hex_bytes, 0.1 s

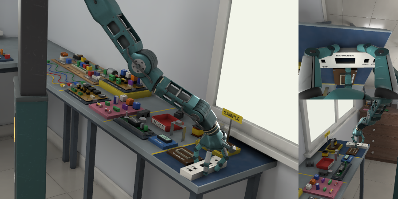R 300 803 1529, -2 100 1, -98 -2 -20, 66, tips 0 -35 150, 30 17 151, -48 28 153. Base. Camera 1622, 3 34 94, 100 -10 0

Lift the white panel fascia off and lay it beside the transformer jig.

8018027B380080080083E8007DA80781F8108077E4816802800800800
